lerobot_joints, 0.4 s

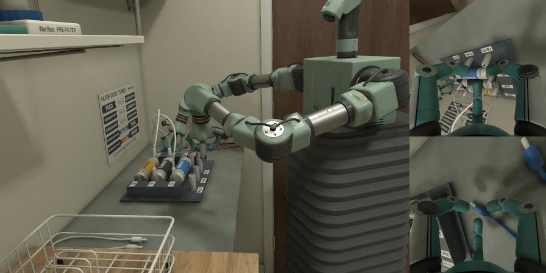R joints 77 67 -102 50 141 -54 143, 554 -621 39, 47 15 -87, -82 -27 -50, 32, tips 0 -24 133, 21 12 133, -21 12 133. L joints 72 4 -60 79 -136 115 103, 504 -104 174, -13 -41 -90, 28 86 -43, 32, tips 0 24 133, 21 -13 132, -21 -13 133. Torso joints 444. Base. Camera 777 1004 552, -23 -93 -27, -96 26 -6
{"right_j1.pos": 76.8, "right_j2.pos": 67.5, "right_j3.pos": -102.1, "right_j4.pos": 50.4, "right_j5.pos": 140.7, "right_j6.pos": -53.8, "right_j7.pos": 143.2, "right_grip.pos": 23, "right_thumb_x.pos": 0.0, "right_thumb_y.pos": -24.2, "right_thumb_z.pos": 132.7, "right_index_x.pos": 21.0, "right_index_y.pos": 12.3, "right_index_z.pos": 132.6, "right_middle_x.pos": -20.5, "right_middle_y.pos": 12.2, "right_middle_z.pos": 132.6, "left_j1.pos": 72.3, "left_j2.pos": 4.5, "left_j3.pos": -59.8, "left_j4.pos": 79.3, "left_j5.pos": -135.8, "left_j6.pos": 114.7, "left_j7.pos": 102.8, "left_grip.pos": 23, "left_thumb_x.pos": 0.0, "left_thumb_y.pos": 24.1, "left_thumb_z.pos": 132.6, "left_index_x.pos": 20.7, "left_index_y.pos": -12.5, "left_index_z.pos": 132.4, "left_middle_x.pos": -20.7, "left_middle_y.pos": -12.6, "left_middle_z.pos": 132.8, "t1.pos": 444.1, "forward.pos": 0.0, "left.pos": 0.0, "turn_left.pos": 0.0}

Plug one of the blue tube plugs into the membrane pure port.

{"right_j1.pos": 70.0, "right_j2.pos": 68.2, "right_j3.pos": -96.8, "right_j4.pos": 50.7, "right_j5.pos": 147.3, "right_j6.pos": -49.9, "right_j7.pos": 132.2, "right_grip.pos": 16, "right_thumb_x.pos": 0.0, "right_thumb_y.pos": -19.2, "right_thumb_z.pos": 130.7, "right_index_x.pos": 15.0, "right_index_y.pos": 8.3, "right_index_z.pos": 129.6, "right_middle_x.pos": -14.5, "right_middle_y.pos": 8.2, "right_middle_z.pos": 129.6, "left_j1.pos": 72.4, "left_j2.pos": 4.5, "left_j3.pos": -59.8, "left_j4.pos": 79.2, "left_j5.pos": -135.8, "left_j6.pos": 114.7, "left_j7.pos": 102.7, "left_grip.pos": 23, "left_thumb_x.pos": 0.0, "left_thumb_y.pos": 24.2, "left_thumb_z.pos": 132.6, "left_index_x.pos": 20.7, "left_index_y.pos": -12.5, "left_index_z.pos": 132.3, "left_middle_x.pos": -20.6, "left_middle_y.pos": -12.2, "left_middle_z.pos": 132.7, "t1.pos": 444.1, "forward.pos": 0.1, "left.pos": -0.1, "turn_left.pos": 0.0}
